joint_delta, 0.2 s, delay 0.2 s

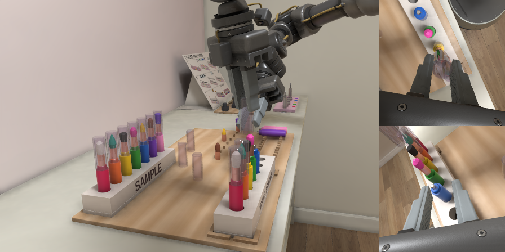R joints 70 51 -100 127 -17 -13 -92, 430 -79 144, 22 82 -53, 86 -42 -29, 28. L joints 114 12 -115 111 -53 22 51, 433 55 211, -16 -13 -98, -65 76 0, 23. Torso joints 779. Base. Camera 424 650 315, 18 -95 -24, -98 -18 -4

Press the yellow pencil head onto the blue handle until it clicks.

R554537500443398629686500 L500500500500500500500497 B500500500
